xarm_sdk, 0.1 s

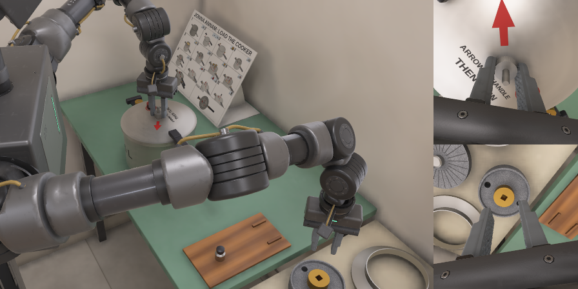R 680 -219 198, 0 0 -100, -91 41 0, 32. L 381 368 183, 0 0 -100, -89 45 0, 25. Base. Camera 290 -803 988, 18 76 -62, 98 -20 3
right.set_servo_cartesian([679.6, -219.4, 197.8, -179.9, -0.1, -114.4])
right.set_gripper_position(244)
left.set_servo_cartesian([381.4, 368.2, 182.7, 179.9, 0.0, -117.0])
left.set_gripper_position(190)
base.move(0.0, 0.0, 0.0)

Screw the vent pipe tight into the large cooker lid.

right.set_servo_cartesian([679.6, -219.6, 197.8, -179.9, -0.1, -114.4])
left.set_servo_cartesian([381.1, 367.4, 182.5, 180.0, 0.0, -117.6])
left.set_gripper_position(306)
